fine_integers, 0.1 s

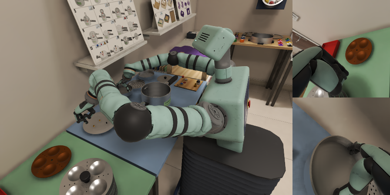R 717 -82 48, -11 1 -99, 98 -14 -11, 81, tips 1 -11 99, 18 109 90, 4 108 94. L 534 391 217, 0 0 -100, -64 -77 0, 0, tips 18 -37 68, 15 -40 104, 5 -37 63. Base. Camera 29 708 685, 44 -70 -56, -86 -50 -5
71702,-8219,4794,-23098,-20064,1129,8060,142,-1142,9919,1804,10938,9003,353,10776,9373,53404,39070,21664,-29519,10749,-5,0,1811,-3708,6764,1451,-3972,10444,495,-3684,6268,0,0,0

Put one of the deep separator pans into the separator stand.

71310,-8265,4878,-23097,-20070,1126,8060,1458,-5063,6156,1887,11727,8356,293,13570,6676,53358,39070,21666,-29520,10749,-8,0,1794,-3691,6809,1428,-4029,10427,497,-3684,6260,5,-12,-1
